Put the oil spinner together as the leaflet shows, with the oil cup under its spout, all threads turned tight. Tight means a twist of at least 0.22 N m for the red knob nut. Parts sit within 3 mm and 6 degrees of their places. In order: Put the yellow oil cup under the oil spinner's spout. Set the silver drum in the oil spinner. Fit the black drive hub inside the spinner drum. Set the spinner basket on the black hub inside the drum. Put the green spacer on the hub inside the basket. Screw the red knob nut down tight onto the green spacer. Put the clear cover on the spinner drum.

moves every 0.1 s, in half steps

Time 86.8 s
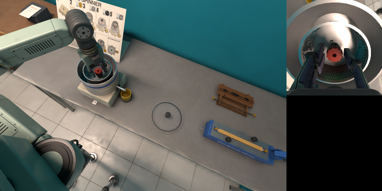C565 R457637344500600500433500426045e382587295

R500500500500392500500e500506504
R500500500500432500500e498514506
R500500500500472500500
hold
R500500500500500500479
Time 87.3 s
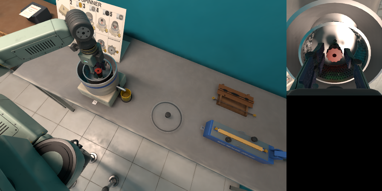C565 R457637344500600500468500405045e382588295

R500500500
hold
hold
R500500502500500500500
hold
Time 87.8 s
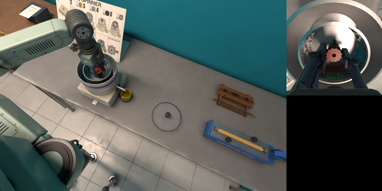C565 R457637344500600500468500405034e382588295

R502500502500508500500
R502500502500546500500
R502500502500588500500
R502500502500610500500
R502500502500618500500e498524512
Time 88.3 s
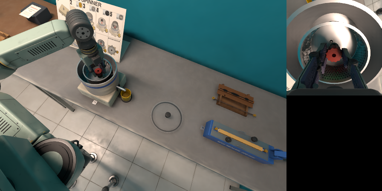C565 R457637344500600500419500441034e381594298

R502500502500618500500e500506504
R502500500500618500500e500498500
R502500500500618500500e500504502
R502500500500620500500e500500500
R502500500500620500500e500508504
